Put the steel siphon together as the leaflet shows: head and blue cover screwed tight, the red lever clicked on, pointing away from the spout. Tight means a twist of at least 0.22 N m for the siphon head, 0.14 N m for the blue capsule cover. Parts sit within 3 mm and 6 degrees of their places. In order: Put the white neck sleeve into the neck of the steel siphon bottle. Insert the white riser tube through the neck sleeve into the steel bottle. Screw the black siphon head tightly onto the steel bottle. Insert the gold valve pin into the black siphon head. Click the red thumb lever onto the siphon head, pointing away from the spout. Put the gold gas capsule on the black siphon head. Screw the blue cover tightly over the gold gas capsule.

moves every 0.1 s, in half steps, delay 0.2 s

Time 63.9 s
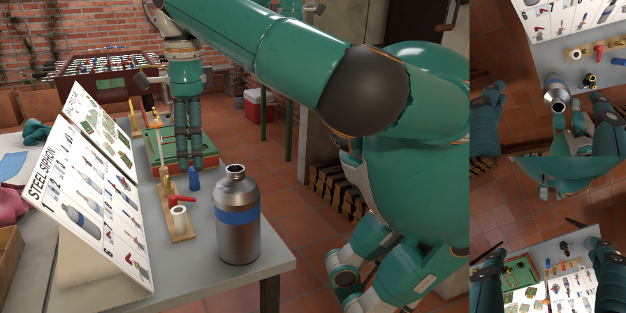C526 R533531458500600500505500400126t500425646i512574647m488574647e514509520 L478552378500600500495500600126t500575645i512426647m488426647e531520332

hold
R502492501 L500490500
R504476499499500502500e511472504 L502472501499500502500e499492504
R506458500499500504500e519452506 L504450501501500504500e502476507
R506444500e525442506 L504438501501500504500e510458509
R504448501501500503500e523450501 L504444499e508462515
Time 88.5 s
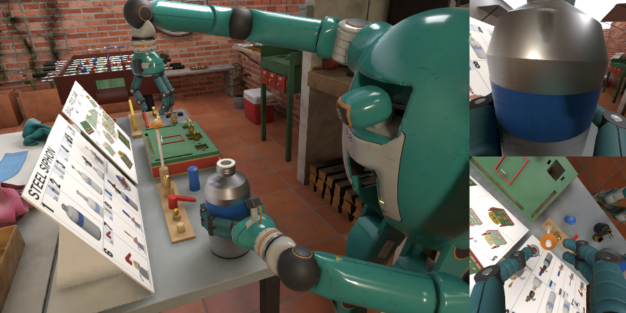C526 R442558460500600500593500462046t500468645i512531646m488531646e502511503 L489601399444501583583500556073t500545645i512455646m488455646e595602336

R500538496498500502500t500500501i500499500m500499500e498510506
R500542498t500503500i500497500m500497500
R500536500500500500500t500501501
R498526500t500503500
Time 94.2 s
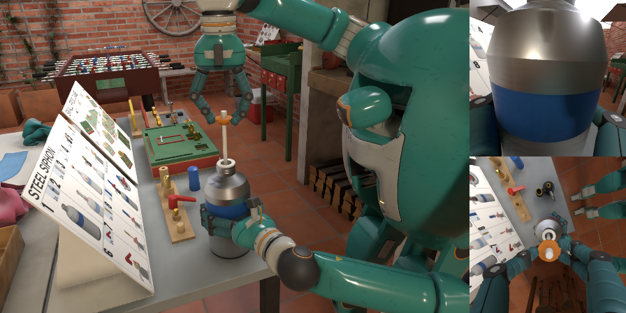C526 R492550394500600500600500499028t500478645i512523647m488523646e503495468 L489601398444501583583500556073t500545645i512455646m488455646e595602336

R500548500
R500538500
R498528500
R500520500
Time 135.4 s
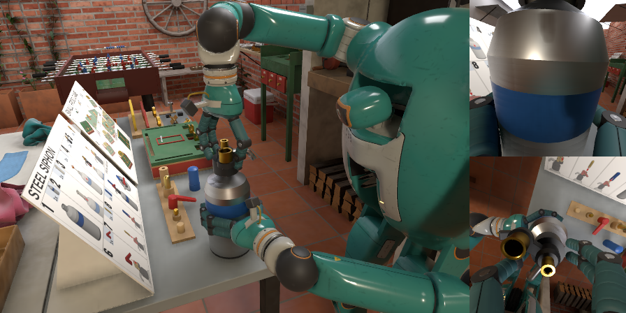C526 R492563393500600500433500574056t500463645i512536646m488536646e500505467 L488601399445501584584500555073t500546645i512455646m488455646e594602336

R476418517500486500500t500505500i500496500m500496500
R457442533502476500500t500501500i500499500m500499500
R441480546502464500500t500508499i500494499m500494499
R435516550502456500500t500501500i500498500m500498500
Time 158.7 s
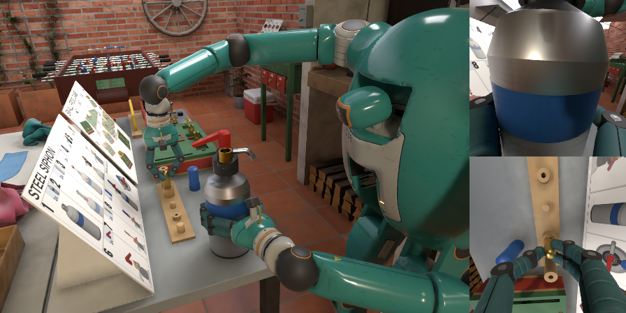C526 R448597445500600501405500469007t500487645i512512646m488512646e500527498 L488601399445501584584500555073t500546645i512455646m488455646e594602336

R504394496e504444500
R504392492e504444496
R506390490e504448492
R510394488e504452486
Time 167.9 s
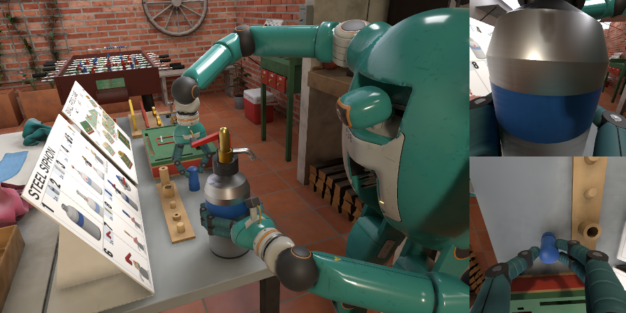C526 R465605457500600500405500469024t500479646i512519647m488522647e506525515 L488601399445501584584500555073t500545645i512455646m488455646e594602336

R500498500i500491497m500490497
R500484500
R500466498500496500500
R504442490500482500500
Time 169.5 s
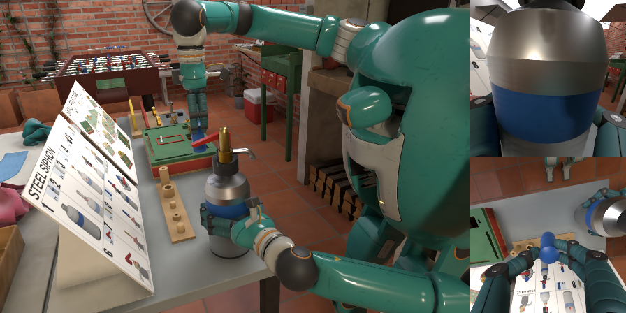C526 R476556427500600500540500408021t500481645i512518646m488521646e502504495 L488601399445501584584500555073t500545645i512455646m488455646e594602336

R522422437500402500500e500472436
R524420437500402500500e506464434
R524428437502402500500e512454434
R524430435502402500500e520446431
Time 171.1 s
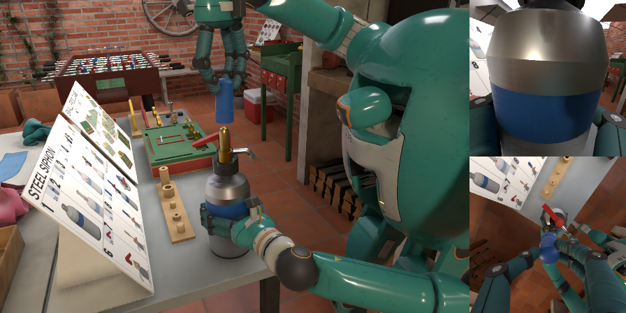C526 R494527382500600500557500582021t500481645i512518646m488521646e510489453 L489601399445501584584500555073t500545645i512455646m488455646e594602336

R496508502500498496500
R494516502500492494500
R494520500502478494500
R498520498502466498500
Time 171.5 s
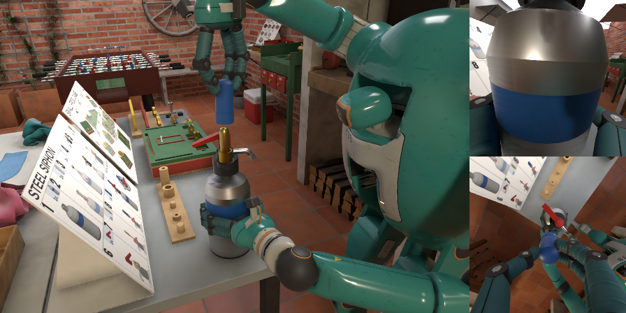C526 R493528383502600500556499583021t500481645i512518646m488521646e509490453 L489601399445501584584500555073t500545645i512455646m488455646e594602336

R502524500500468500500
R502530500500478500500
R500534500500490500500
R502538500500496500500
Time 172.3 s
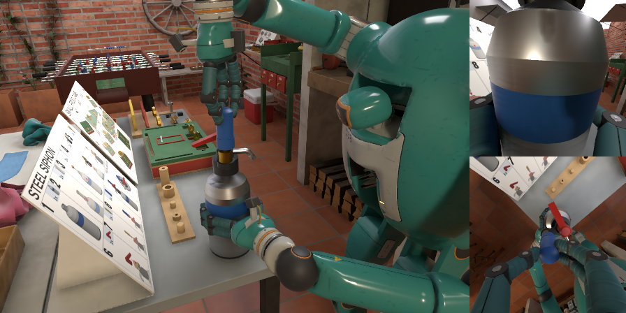C526 R493541383503600501535498594021t500481645i512518646m488521646e506497454 L488601399445501584584500555073t500545645i512455646m488455646e594602336

hold
hold
R500504500500506500500t500515494i500490497m500488496
R500504500500536500500t500523489i500484494m500482493
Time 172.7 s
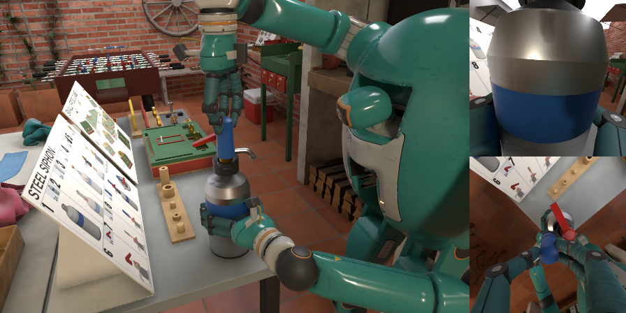C526 R493543383500600500535500594021t500480645i512517646m488520646e505498456 L489600399445501583584500555073t500545645i512455646m488455646e594602336

R502504502500570500500t500525488i500482493m500481492
R502502502500586500500m500481493
R502502502500590500500
R500504502500590500500
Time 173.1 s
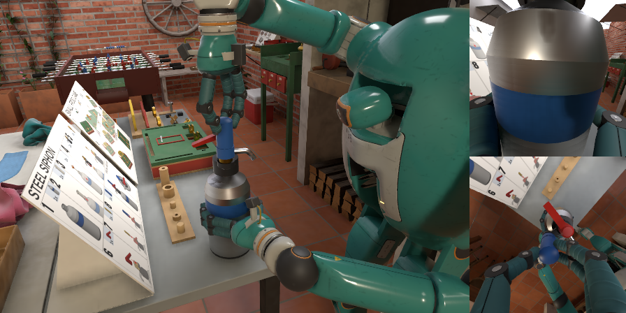C526 R493544383500600500564500577019t500481645i512516646m488519645e505497456 L489601399445501584584500555073t500545645i512455646m488455646e594602336

R500504502498590500500
R500502502498590500500
R502502500500590500500
R502502500500590500500
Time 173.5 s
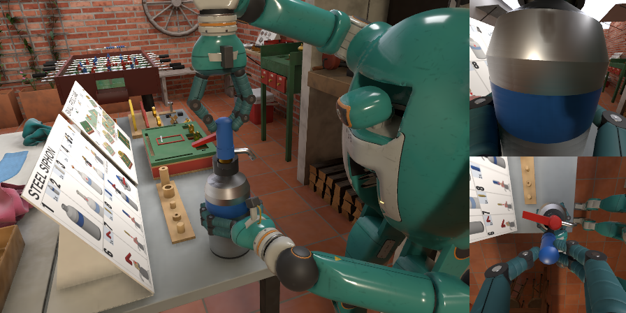C526 R493544383500600500598500520019t500481644i512516646m488519645e505497456 L488601399445501583583500555073t500545645i512455646m488455646e594602336

R500502500500590502500
R500502500500590502500
R500502500498590500500
R500502500498590500500
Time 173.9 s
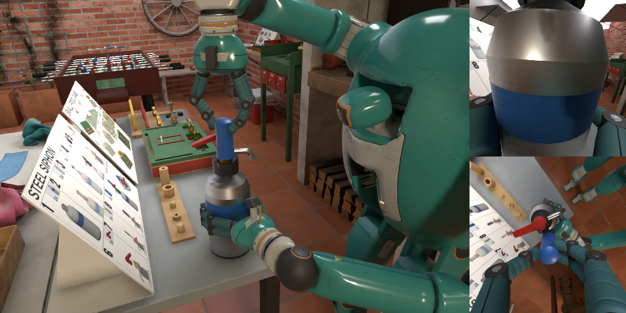C526 R493544383500600500589500455019t500481644i512516646m488519645e506495456 L488601399445501584584500555073t500545645i512455646m488455646e594602336

R500502500498590500500
R500502500500590502500
R500502500500590502500
R500502500500590500500
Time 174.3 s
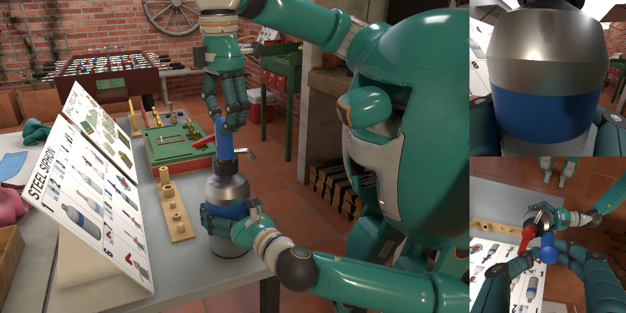C526 R493544383500600500543500410019t500481644i512516646m488519646e506494456 L488600399445501584584500555073t500545645i512455646m488455646e594602336

R500502500498590500500
R498502498498590500500
R500502500500590500500
R500502500500588500500
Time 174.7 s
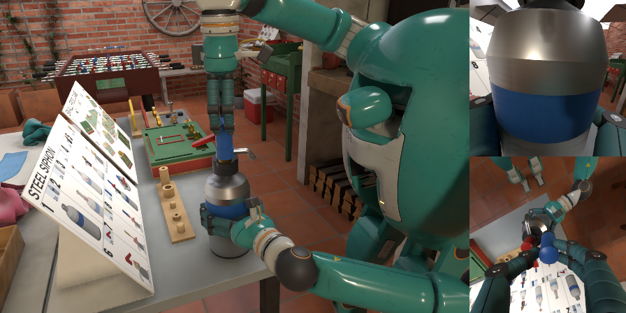C526 R494544383500600500477500403019t500481644i512516646m488520646e507493456 L488600399445501584584500555073t500545645i512455646m488455646e594602336

R500502498500588500500
R498502500500590500500
R498502500498590502500
R498502500498590502500
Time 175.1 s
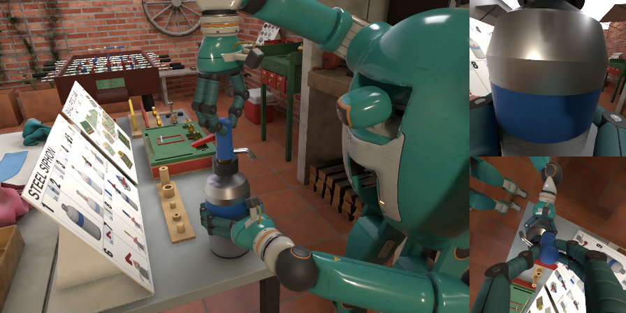C526 R494544382500600500422500438019t500481644i512516646m488520646e508491455 L488601399445501584584500555073t500545645i512455646m488455646e594602336

R498502500500588500500
R498502500500588500500
R498502500498590500500
R498500500498590500500
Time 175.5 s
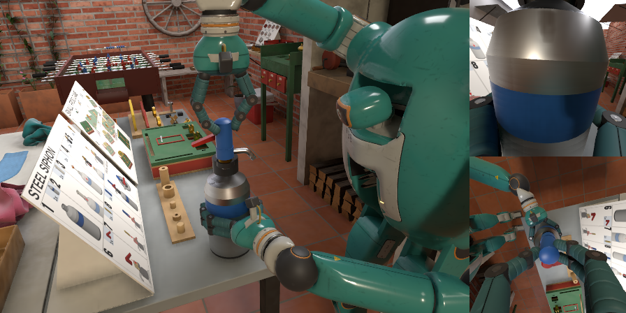C526 R494544382500600500400500499019t500481644i512516646m488520646e508490455 L488601399445501584584500555073t500545645i512455646m488455646e594602336

R498500500500588500500
R500502500500588500500
R500502500498588500500
R498502502498588502500
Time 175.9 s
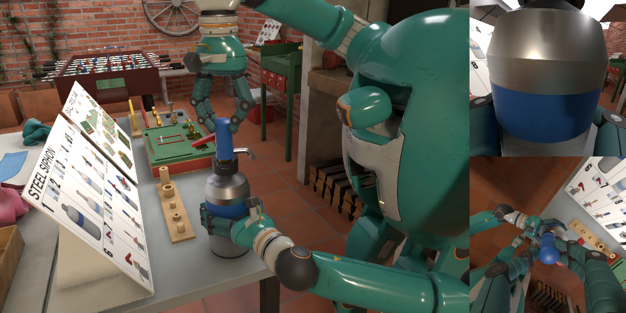C526 R493544382500600500421500562019t500481644i512516646m488520646e510488455 L488601399445501584584500555073t500545645i512455646m488455646e594602336

R498502502500590500500
R500502500500584500500
R500502500500550500500
R500502500500518500500
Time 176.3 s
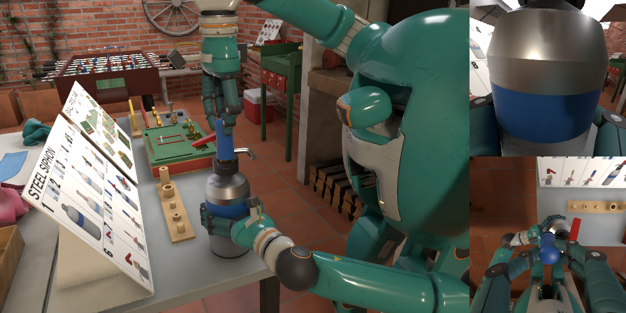C526 R493544382500600500476500597019t500481644i512516646m488519646e511486454 L489601399445501584584500555073t500545645i512455646m488455646e594602336

hold
hold
Rt500519492i500487495m500485495e504494502
Rt500507498i500495499m500495499
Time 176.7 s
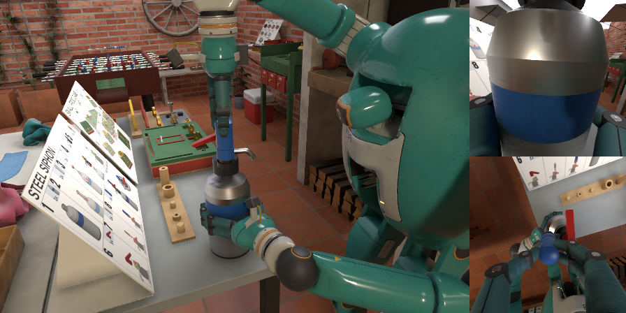C526 R493544382500600500491500600019t500481644i512516646m488520646e511485454 L489601399445501584584500555073t500545645i512455646m488455646e594602336

Rt500499500i500501500m500501500
Rt500498500i500502500m500502500
Rt500497500i500503500m500503500
Rt500497500i500504500m500504500
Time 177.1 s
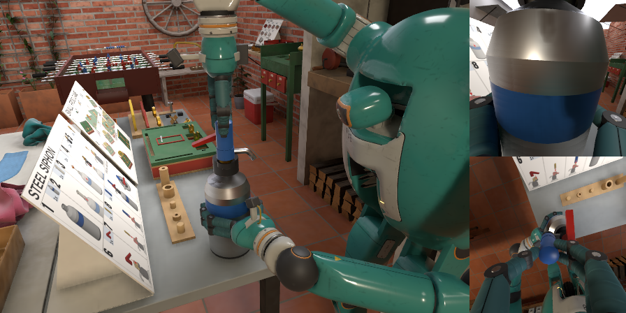C526 R493544382500600500491500600023t500479645i512518646m488521646e511485454 L489601399445501584584500555073t500545645i512455646m488455646e594602336

Rt500497500
Ri500503500m500501500
Rt500498500i500504500
Rm500501500
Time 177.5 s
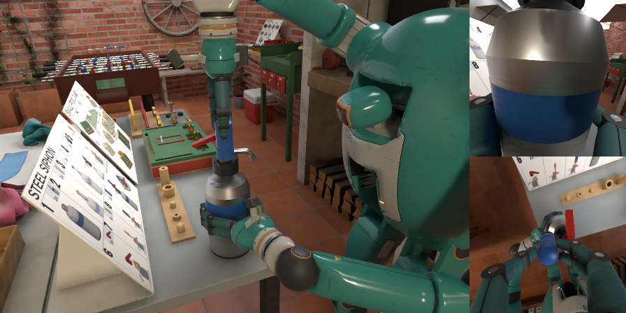C526 R493545382500600500491500600030t500476645i512522646m488525646e511485454 L488600399445501583583500555073t500545645i512455646m488455646e594602336

R502498500500492500500t500498500
R502500500500454500500
R502500500500414500500m500501501
R500500502502396500500e490516502
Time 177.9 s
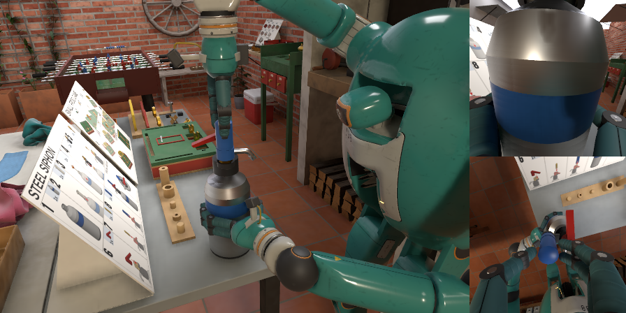C526 R493544382500600500476500597034t500474645i512525646m488525646e511485455 L489600399445501583583500555073t500545645i512455646m488455646e594602336

R500500500502392500500
R502500500502392498500
R502500500502392498500t500500501e492516502
R500500500502390500500
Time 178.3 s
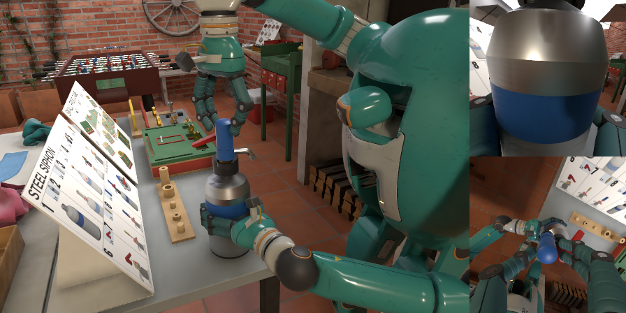C526 R493544382500600500414500551035t500473645i512525646m488526647e508490455 L489600399445501583583500555073t500545645i512455646m488455646e594602336

R500500502502392500500
R502500502500392500500e492514502
R500500500500392500500
R500498500502392500500
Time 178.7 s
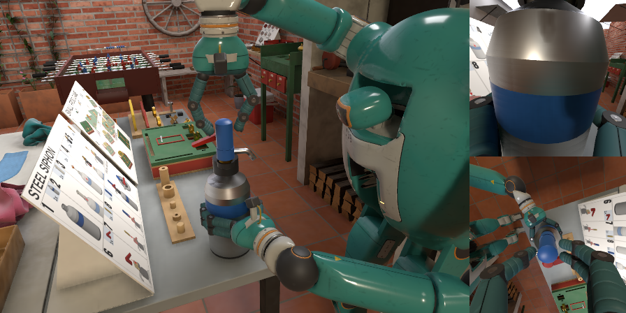C526 R493544382500600500404500472035t500473646i512525646m488526647e507493456 L488601399445501584584500555073t500545645i512455646m488455646e594602336

R500502500502390500500e496514498
R500500500502390498500
R500498502502392500500
R500502500502392500500
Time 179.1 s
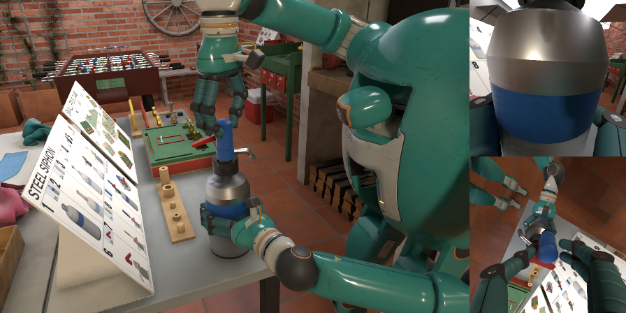C526 R493544383500600500455500410035t500473646i512525646m488526647e506496456 L488600399445501583583500555073t500545645i512455646m488455646e594602336

R500500500502390500500e496508498
R500500498502390500500
R500498500502392500500
R500498500502392500500
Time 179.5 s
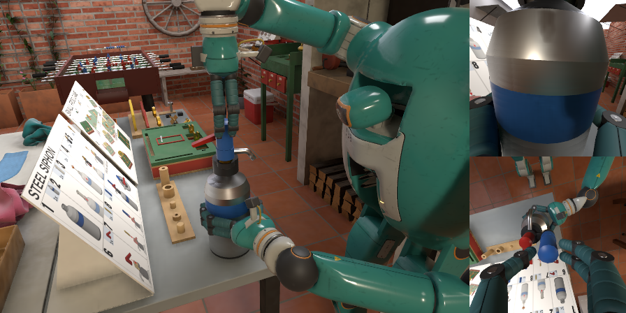C526 R493544383500600500535500406035t500473646i512525646m488526647e505499455 L488601399445501584584500555073t500545645i512455646m488455646e594602336

R500500498502390500500t500501500m500499500e500508496
R500500498502390500500t500505499i500498500m500496499
R500500500502400498500t500502500m500497500
R500502500502438498500t500505499i500497500m500496499
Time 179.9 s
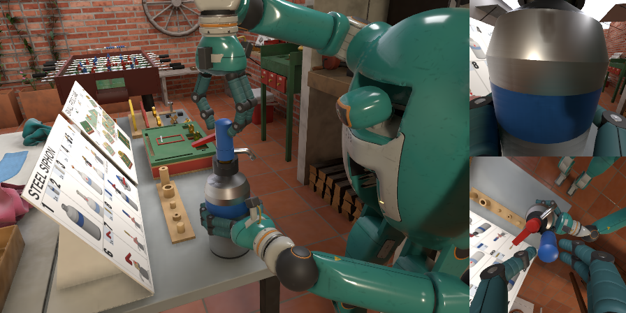C526 R493544382499600500592500461033t500475646i512525646m488525647e504501455 L488600399445501584584500555073t500545645i512455646m488455646e594602336

R500500500500476500500t500499500i500499500m500499500
Rt500499500
Rt500504500i500497500m500497500
Ri500496500m500496500
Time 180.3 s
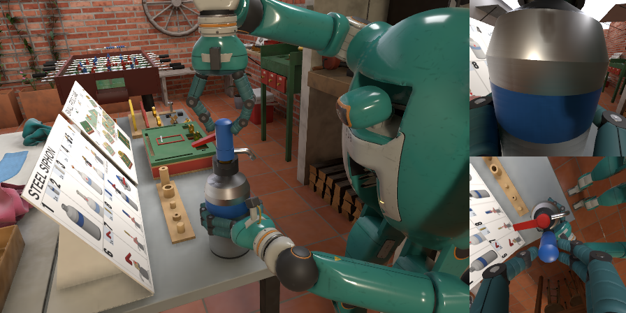C526 R493544382500600500599500489029t500476645i512523646m488522646e504502454 L488601399445501584584500555073t500545645i512455646m488455646e594602336

Rm500496500
Rt500499500i500496500m500496500
Rt500505498i500497499m500497499
Rt500515494i500491497m500490496
Rt500524489i500485494m500484493
Rt500524490i500484494m500483494
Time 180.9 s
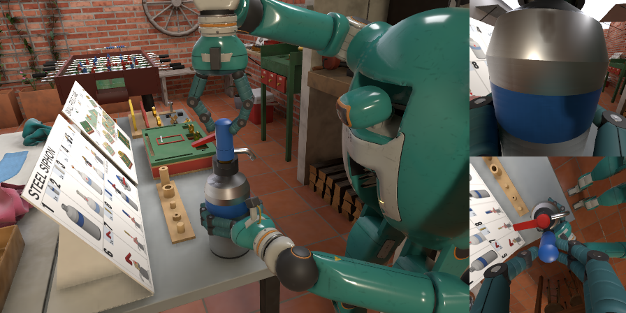C526 R493544383500600500599500489021t500480645i512519646m488519646e504502454 L488601399445501584584500555073t500545645i512455646m488455646e594602336

R502498500500508500500t500524489i500483493m500483493
R502498500500546500500t500524489i500482493m500482493e502490502
R500500500498586502500
R500498500498606502500
R502498502498610500500e504486502
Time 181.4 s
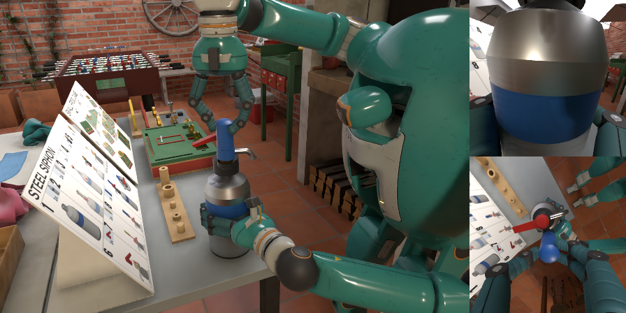C526 R493544382500600500594500466020t500482645i512519646m488518646e504501455 L489600399445501583583500555073t500545645i512455646m488455646e594602336

R502498502498612500500
R500500500498610500500
R500500500498608500500e504486500
R502498500500610500500
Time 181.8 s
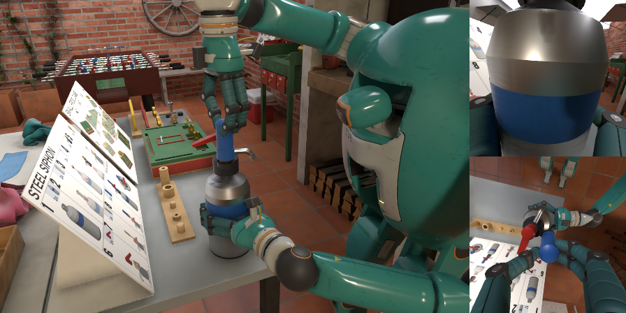C526 R493544383500600500539500408020t500482645i512519646m488518646e505499455 L488600399445501584584500555073t500545645i512455646m488455646e594602336

R502498500500610502500
R502498500498608502500e504486502
R502498500498610500500
R500498500498610500500e506482500
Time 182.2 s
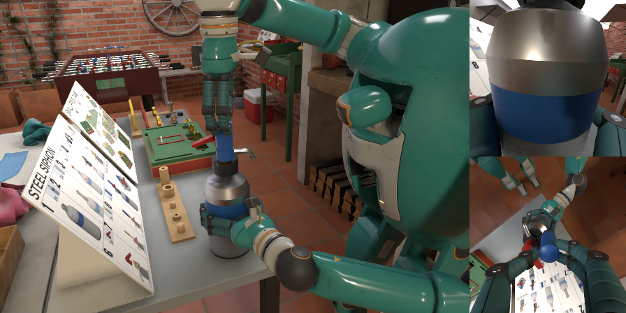C526 R493544383500600501459500409020t500482645i512519646m488518646e506496456 L488600399445501584584500555073t500545645i512455646m488455646e594602336

R500498498498610500500
R500498498498610502500
R500498500498610502500e508480500
R500498500498608500500
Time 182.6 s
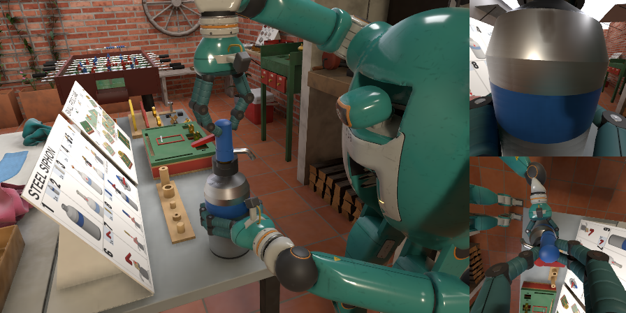C526 R493544382500600500405500468020t500482645i512519646m488518646e507493455 L488600399445501584584500555073t500545645i512455646m488455646e594602336

R500498500498610500500
R500498500498610500500e508482498
R498498500498610502500
R500500500500610502500
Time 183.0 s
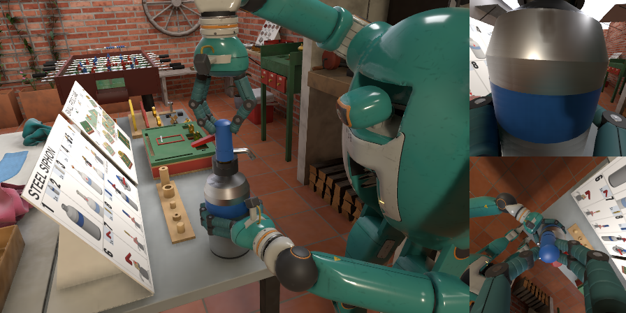C526 R493545382500600500412500548020t500482645i512519646m488518646e509489455 L488600399445501584584500555073t500545645i512455646m488455646e594602336

R500500500500610500500e512480496
R500500500498602500500
R498498500500564502500
hold
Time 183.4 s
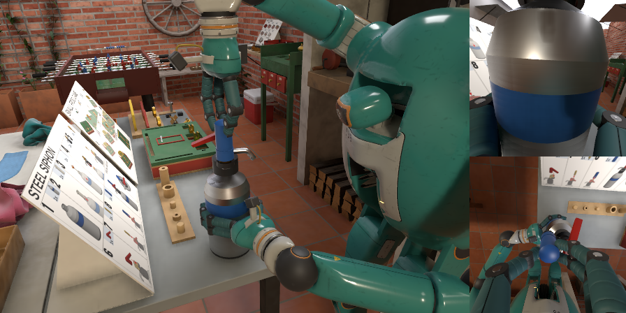C526 R493545382500600500475500597020t500482645i512519646m488518646e511485455 L488601399445501584584500555073t500545645i512455646m488455646e594602336

R500498500500504500500
hold
Rt500517493i500486495m500486495
Rt500506498i500495499m500495499
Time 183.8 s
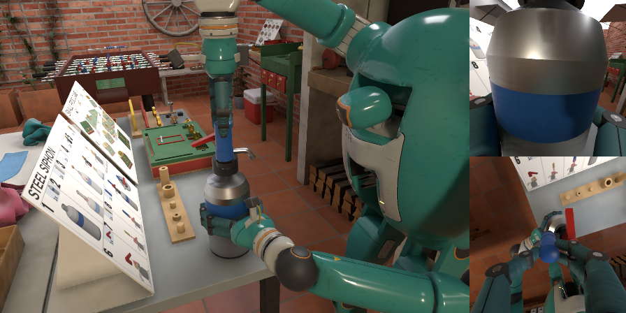C526 R493545382500600500494500600020t500482645i512519646m488518646e511485454 L488600399445501584584500555073t500545645i512455646m488455646e594602336

Rt500499500i500501500m500501500
Rt500498500i500502500m500502500
Rt500498500i500503500m500503500
Rt500497500i500504500m500504500
Ri500503500
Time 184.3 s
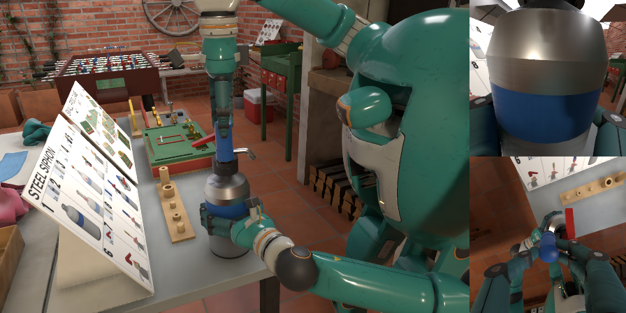C526 R493544382500600500494500600025t500479645i512521646m488520646e511485455 L488601399445501584584500555073t500545645i512455646m488455646e594602336

hold
Rt500498500i500501500m500502500
Rt500498500i500501500
R502500500500492500500t500498500i500502500
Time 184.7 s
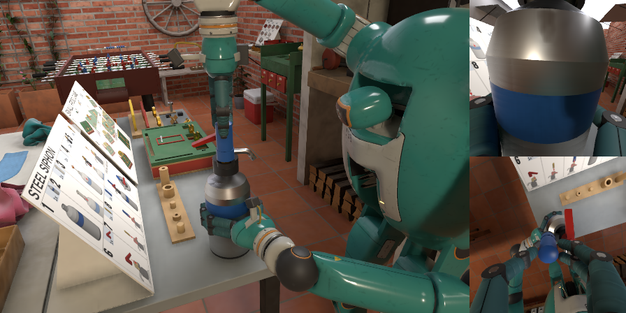C526 R493544382500600500494500600031t500476645i512524646m488524646e511485455 L489601399445501584584500555073t500545645i512455646m488455646e594602336

R502500500500454500500m500501500
R500500500502414500500t500499500e494512502
R500502500502396500500
R502500500502392500500
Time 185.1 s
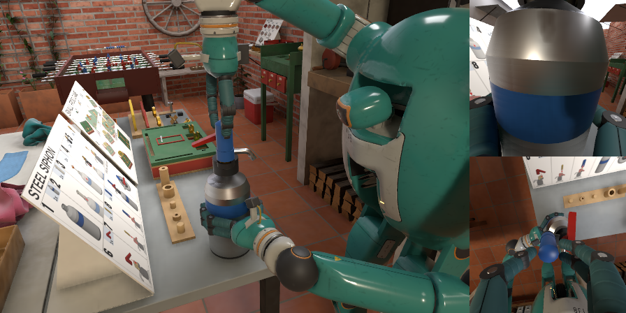C526 R493545382500600500462500592034t500474645i512526646m488525647e510486455 L489601399445501584584500555073t500545645i512455646m488455646e594602336

R502500502502390498500
R502498502502392498500e492514502
R500500500500392500500
R500500500500390500500
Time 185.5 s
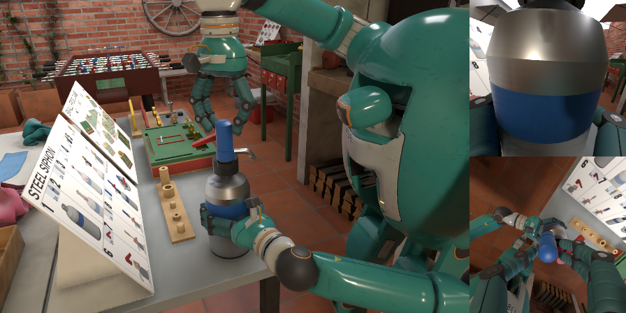C526 R493544382500600500406500535035t500474645i512526646m488525647e508490455 L488601399445501584584500555073t500545645i512455646m488455646e594602336

R500500502502390500500e494514500
R500500500502392500500
R502498500502392500500
R500502502502392498500
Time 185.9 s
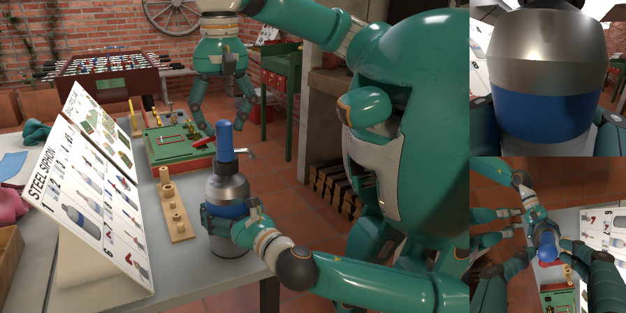C526 R493544382500600500410499456035t500474645i512526646m488526647e507494456 L488601399445501584584500555073t500545645i512455646m488455646e594602336

R500500500502392500500e496510498
R500500500502392500500
R500498500502390500500
R498500500502390500500e498510498
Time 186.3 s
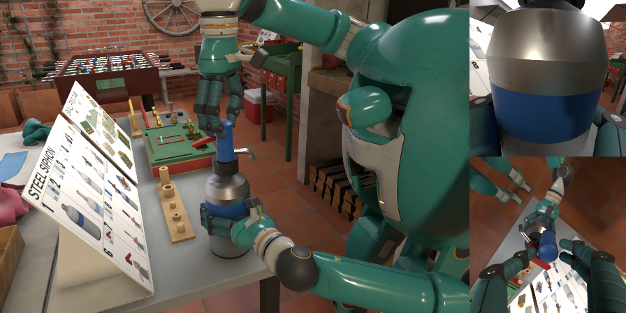C526 R493544383500600500470500404035t500474645i512526646m488526647e505497456 L489601399445501584584500555073t500545645i512455646m488455646e594602336

R500500500502392500500
R500500498502392500500
R500502498502392498500
R500500500502392498500t500502500i500498500m500498500e498508498
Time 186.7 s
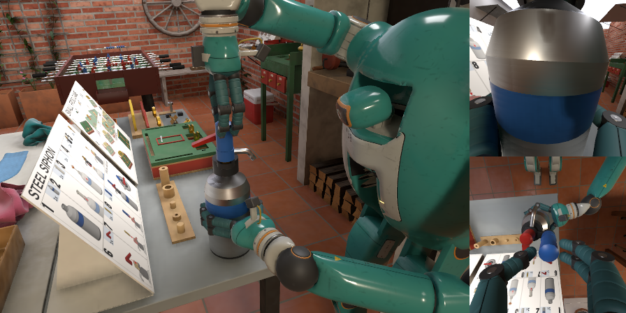C526 R493544383500600500550500413035t500474645i512526646m488525647e505500455 L488601399445501584584500555073t500545645i512455646m488455646e594602336

R500498500502392500500t500504499i500497499m500497499
R500498500500398500500t500502500i500498500m500498500
R500500500500436500500t500504499i500497499m500496499
Rt500499501i500500501m500500501
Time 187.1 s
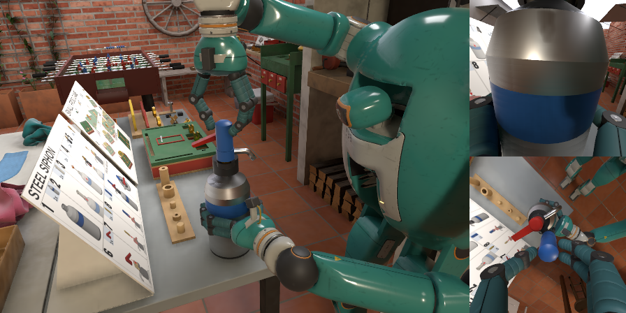C526 R493544383500600500597500475030t500476645i512524646m488523646e504502455 L488601399445501584584500555073t500545645i512455646m488455646e594602336

R500500498500496500500t500503500i500498500m500497500
Rt500502501i500498501
R502500500t500504500i500496500m500495500
Rt500499500i500496500
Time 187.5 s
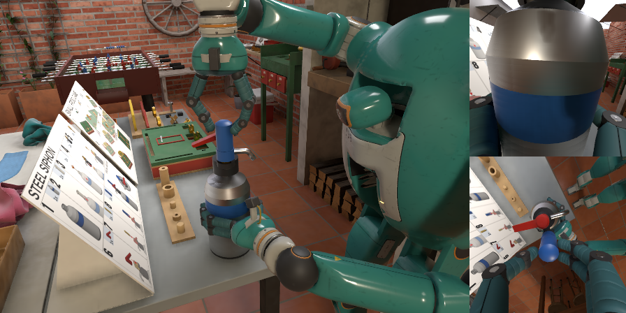C526 R493544382500600500599500485026t500478645i512522646m488521646e504502454 L488601399445501584584500555073t500545645i512455646m488455646e594602336

Ri500495500m500496500
R500500500t500510497i500494498m500494498
Rt500521492i500488495m500488495
R500500500500508500500t500528487i500483492m500482492
R500500500500546500500t500526488i500482493
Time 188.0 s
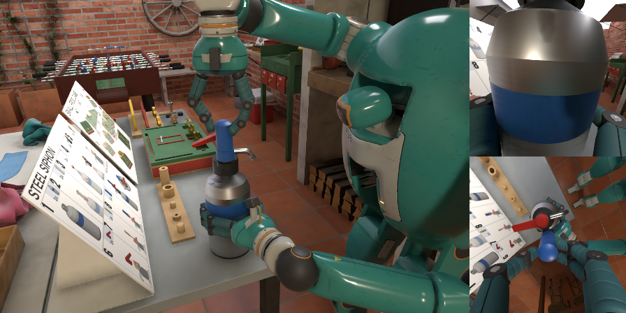C526 R493544382500600500599500485021t500480645i512519646m488518646e504502455 L488601399445501584584500555073t500545645i512455646m488455646e594602336

R500498502500586500500i500481493m500481493e504486502
R502498502498604502500
R502498502498608502500
R502498500498610500500e502488502
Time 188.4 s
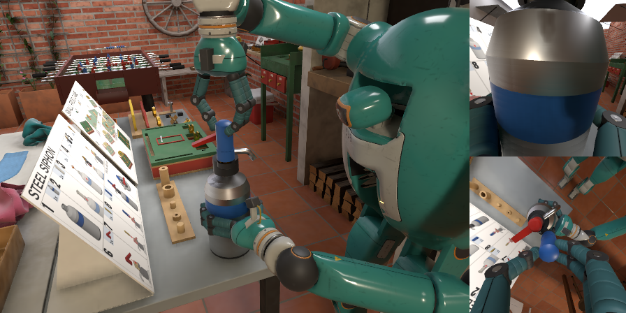C526 R493544383500600500578500437020t500481645i512519646m488518646e504501455 L488600399445501584584500555073t500545645i512455646m488455646e594602336

R500500500498610500500
R500498500500608500500
R502498500500608500500e506484500
R502498500498608502500
